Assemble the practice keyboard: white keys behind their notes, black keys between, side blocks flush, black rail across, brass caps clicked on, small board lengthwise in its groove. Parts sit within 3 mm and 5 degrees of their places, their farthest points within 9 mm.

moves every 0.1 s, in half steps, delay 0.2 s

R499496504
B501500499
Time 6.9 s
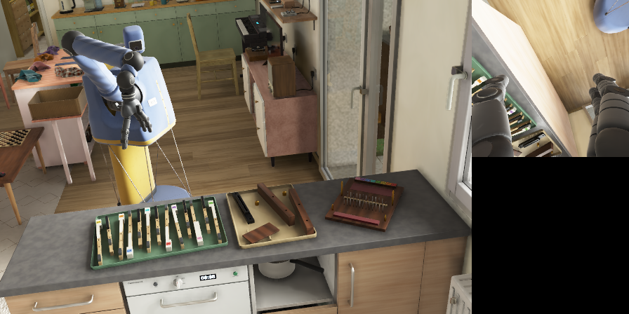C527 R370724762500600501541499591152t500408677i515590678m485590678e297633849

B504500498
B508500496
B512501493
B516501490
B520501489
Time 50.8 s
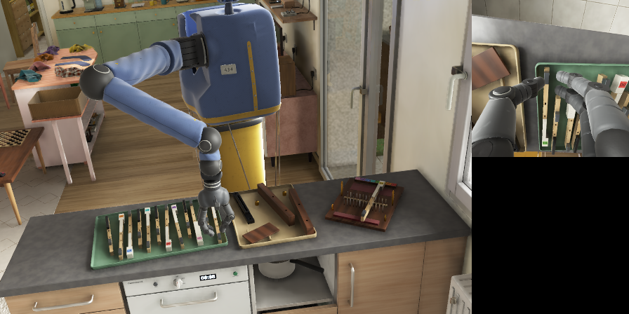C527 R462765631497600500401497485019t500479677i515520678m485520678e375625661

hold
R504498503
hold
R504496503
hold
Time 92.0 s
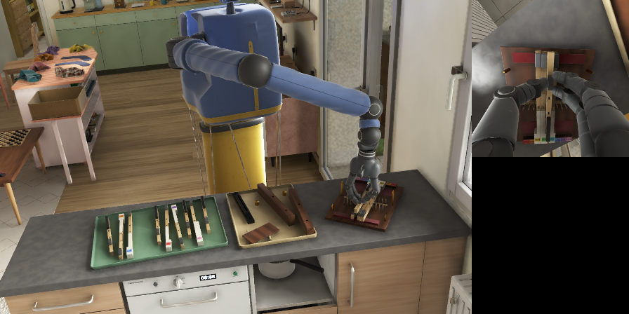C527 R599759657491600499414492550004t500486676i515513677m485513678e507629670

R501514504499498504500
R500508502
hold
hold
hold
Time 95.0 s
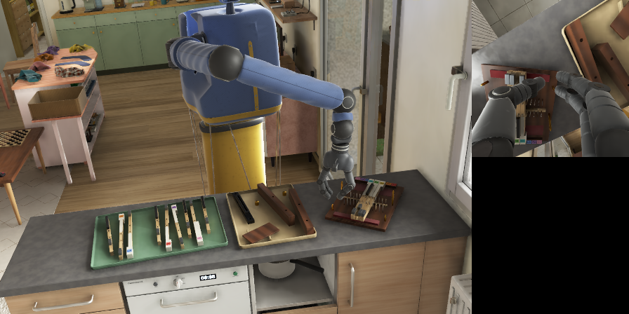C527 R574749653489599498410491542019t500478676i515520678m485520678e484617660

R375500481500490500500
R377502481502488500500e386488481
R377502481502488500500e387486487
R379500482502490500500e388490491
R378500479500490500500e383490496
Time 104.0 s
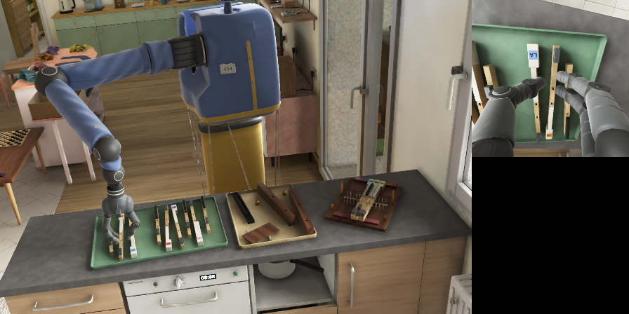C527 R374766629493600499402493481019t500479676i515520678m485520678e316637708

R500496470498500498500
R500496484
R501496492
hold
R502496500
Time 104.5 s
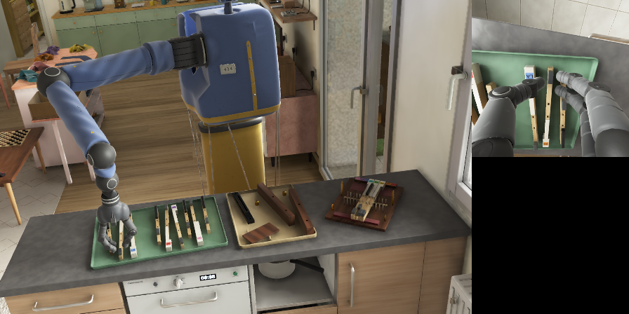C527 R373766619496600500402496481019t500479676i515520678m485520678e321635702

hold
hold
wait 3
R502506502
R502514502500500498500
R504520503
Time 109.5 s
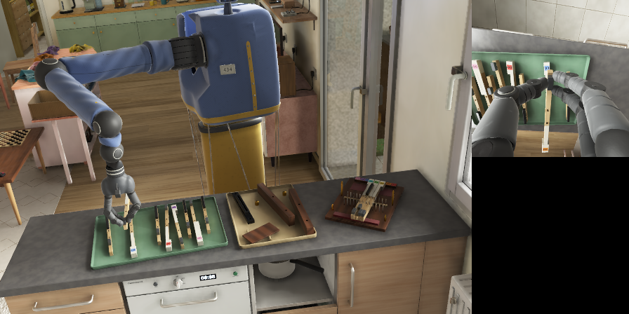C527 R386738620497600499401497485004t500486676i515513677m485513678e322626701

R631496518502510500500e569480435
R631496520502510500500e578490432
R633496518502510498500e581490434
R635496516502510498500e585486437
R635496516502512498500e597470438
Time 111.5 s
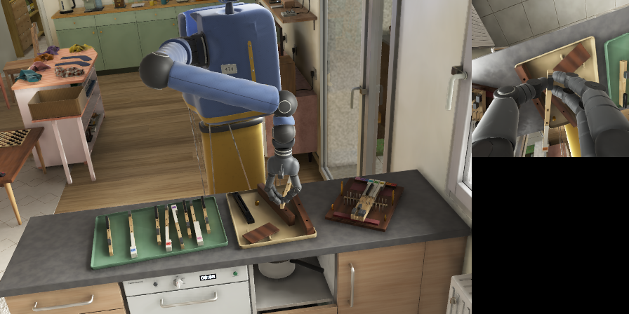C527 R527738634494600505404493525004t500486676i515513677m485513678e432616650

R629496515500512498500e619514516
R629498515500512498500e620524520
R629498515500510500500
R631496516500510500500
R633496516500510500500
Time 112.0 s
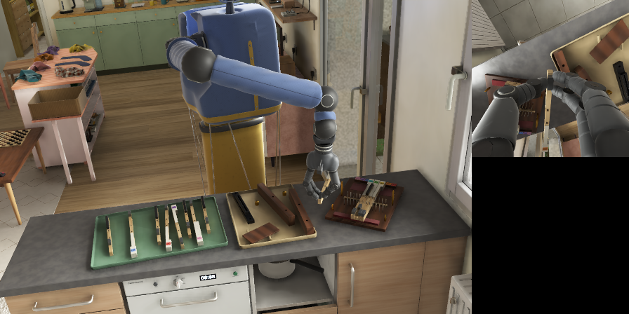C527 R562738638495600506407493535004t500486676i515513677m485513678e465615654

R631500516498510498500
R619510516498510498500e627516561
R603524514498510500500e616520564
R568540507498506500500e581538545
R530556504
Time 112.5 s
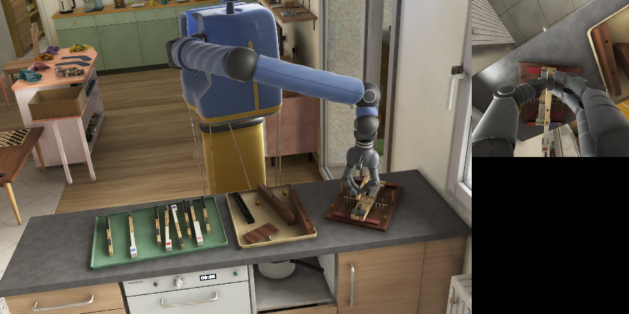C527 R593739641495600508410492543004t500486676i515513677m485513678e500621667

R504554499
R496538499
R494520501
R496510503
hold
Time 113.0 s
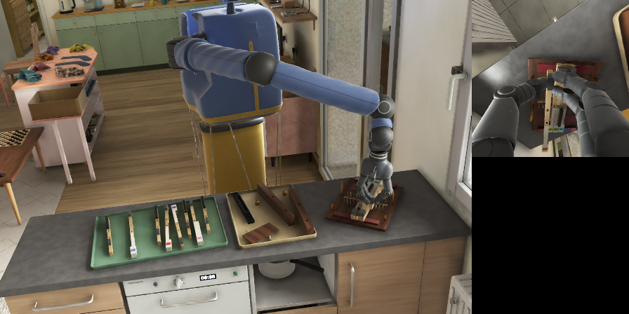C527 R606752642495600508412492546004t500486676i515513677m485513678e512630674

R500500502
R500498502500500498500
hold
hold
hold
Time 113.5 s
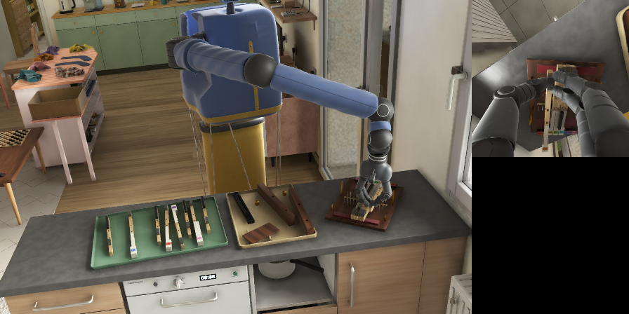C527 R606753643495600508412492546004t500486676i515513677m485513678e512631673

hold
R497496504
R496498503
hold
hold
Rt500526487m500476488
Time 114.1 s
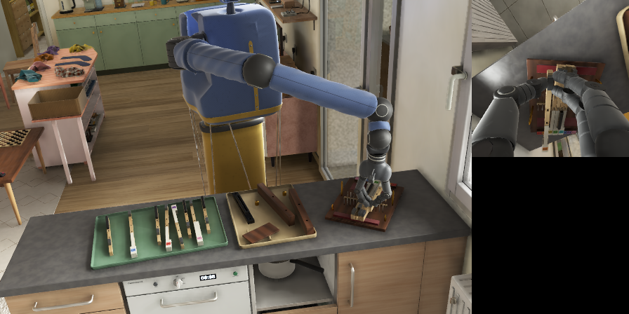C527 R605753643496600507412493546004t500486676i515513677m485513678e511630672

hold
hold
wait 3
R499500506496502503500
R501504508489504505500
R503504510489502505500
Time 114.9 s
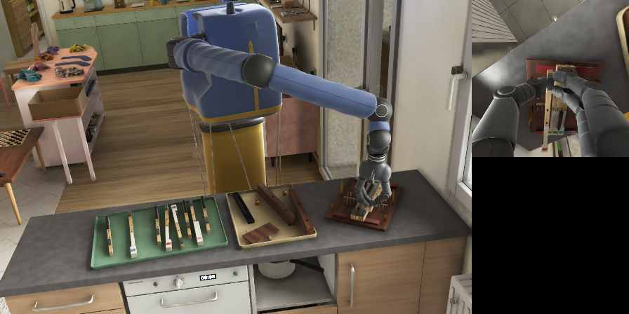C527 R605754643496600508412493546004t500486676i515513677m485513678e511630672

R501504508491502505500
R499510504
R500516502498500502500
R500518502
R501518504498498502500
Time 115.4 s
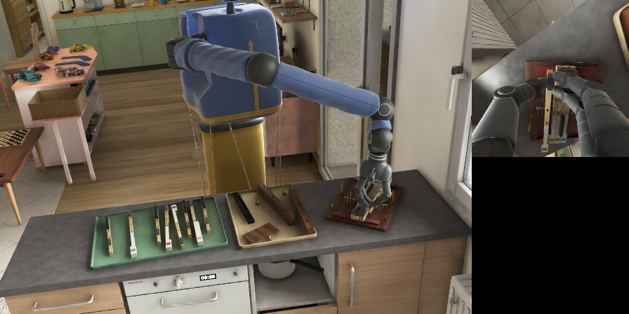C527 R605756644492600500413493549004t500486676i515513677m485513678e514631675

R501516504496498501500
R501512504496498501500
R500506502
hold
hold
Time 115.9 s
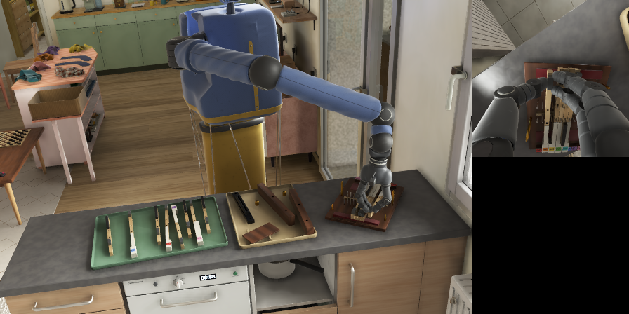C527 R606761644490599498413492548004t500486676i515513677m485513678e517634676

hold
Rt500514494i500489495m500488495
Rt500501500i500499500m500499500
Rt500499500i500501500m500501500
Rt500498500i500503500m500503500
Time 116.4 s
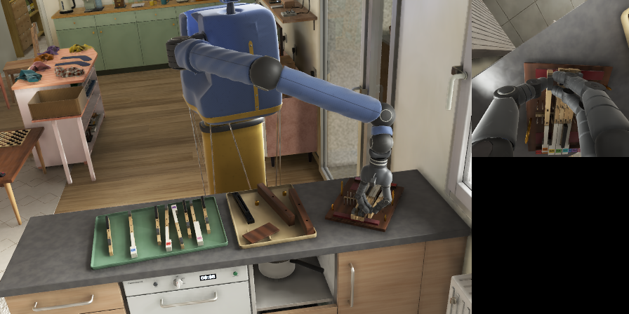C527 R606761644490599497412492548005t500485676i515513677m485513678e517634677

Rt500498499
hold
Ri500501500m500502500
Rt500499500i500502500m500502500
Rt500499501m500502500
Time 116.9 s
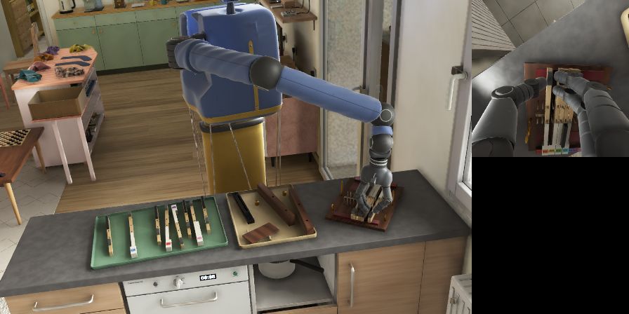C527 R606761644490599498412492548011t500482676i515516677m485516678e517634676

Rt500499501
hold
Rt500499500i500501501
hold
R497490504
R497478504
R494460501500498500500t500498500i500501500m500502500
R486444502
R459446503500496500500t500499500
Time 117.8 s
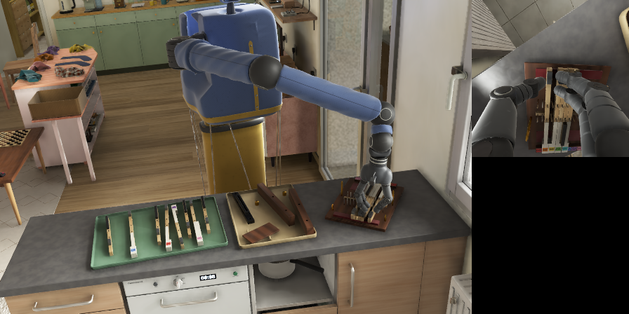C527 R606759644490599497412493548016t500480677i515519678m485518678e516633676

R423460502500494500500
R392480496502492500500
R377492496502490498500
R371498497502488498500e382476446
R371500499502488500500e385472456
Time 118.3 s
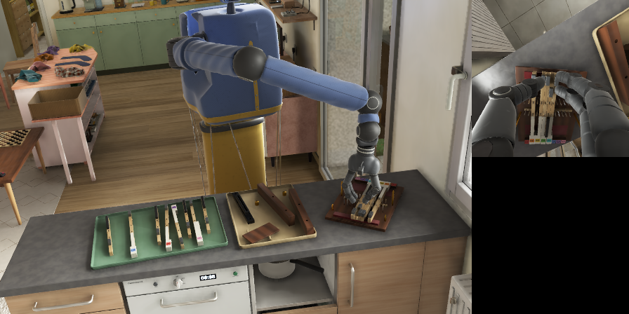C527 R592749643491599496410493544019t500478677i515520678m485520678e500621667

R371502501502488500500
R375500499502488500500
R373500497504490501500
R373502497504490501500
R373502499502488500500e389488485
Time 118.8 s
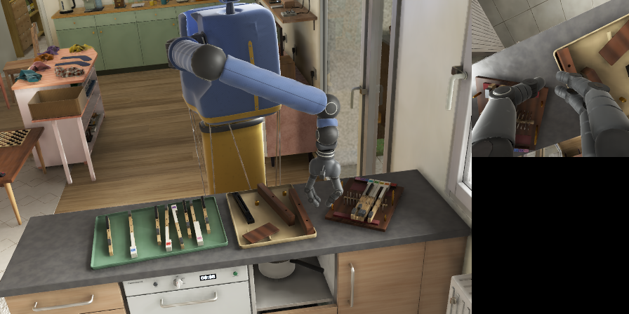C527 R557749642493600496406494533019t500478677i515520678m485520678e467614655

R375500499502488502500e392484492
R375498499502488500500e387484497
R375500497502490500500
R375498497502490500500
R373500497502488500500
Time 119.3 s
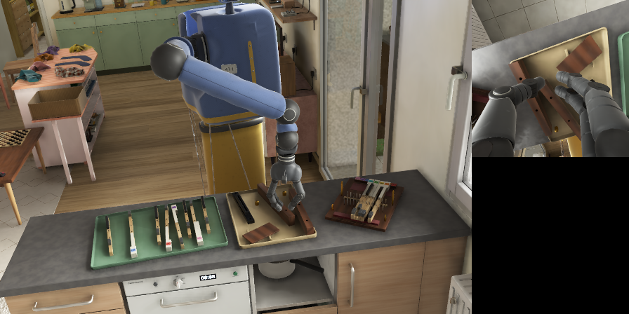C527 R523750641494600497403494523019t500479677i515520678m485520678e435609651

R377500498500488500500e391494516
R375500497500490502500e388490521
R377498498500490502500e385492527
R375500499502488500500e383500533
R375500497502488500500e386502537
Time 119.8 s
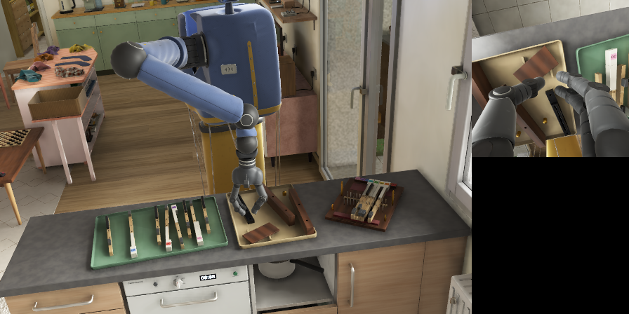C527 R492751639495600496401495513019t500479677i515520678m485520678e403606655

R375500497502490500500e389504542
R375500497500490500500e389506548
R375500497500488502500e390508552
R375500497502488502500e398510555
R377498498502488500500e399512561
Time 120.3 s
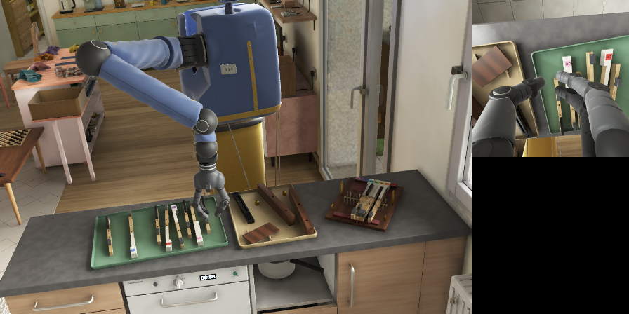C527 R455751638496600497400496502019t500479677i515520678m485520678e371606666

R375500497500490500500e398516567
R375500497500490502500e408518566
R375500497500488502500e414518569
R375498497500488502500
R375498497500488502500
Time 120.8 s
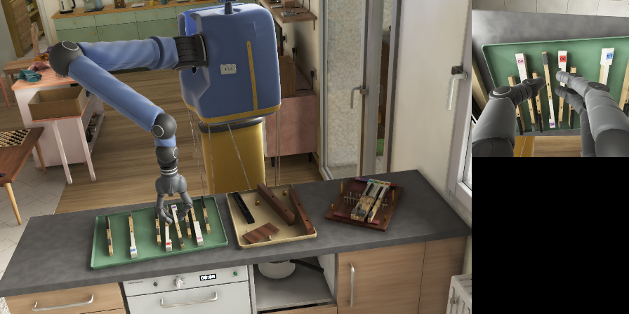C527 R424752637497600498400496493019t500479677i515520678m485520678e343608684

R377500498502490502500e426528573
R376500495502490502500e434530570
R379498496500488502500e438544570
R385502497500490502500e436570574
R393506498500492502500e445580567
